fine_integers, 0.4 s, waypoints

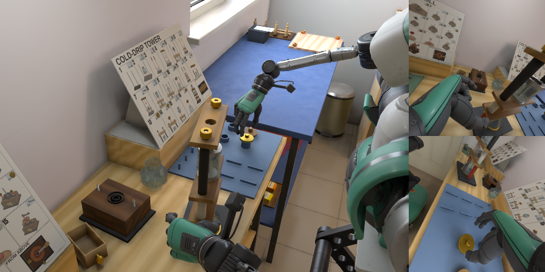R 458 -385 871, 3 2 -100, 36 93 3, 63, tips 15 8 125, 23 86 125, 6 86 125, -10 41 66, -22 39 59. L 403 195 985, 19 -83 -53, -98 -22 0, 50, tips 15 -2 124, 15 -91 125, 6 -43 75, -10 -40 66, -22 -39 59. Base. Camera 186 704 1565, 31 -78 -55, -92 -40 4
45775,-38545,87086,5776,30581,325,6262,1502,813,12454,2339,8577,12545,607,8573,12536,-986,4064,6565,-2155,3882,5949,40282,19499,98463,18121,-14474,10018,5002,1520,-213,12408,1540,-9100,12533,627,-4331,7456,-982,-4016,6592,-2175,-3914,5914,0,0,0

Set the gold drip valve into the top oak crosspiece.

45750,-39473,85120,5349,30642,221,6300,1509,842,12448,2334,8514,12540,601,8512,12536,-987,4054,6500,-2132,3875,5950,40251,19507,98488,18114,-14476,10024,5056,1536,-242,12411,1532,-9187,12529,629,-4334,7379,-985,-4046,6634,-2127,-3937,5876,-7,1,-1
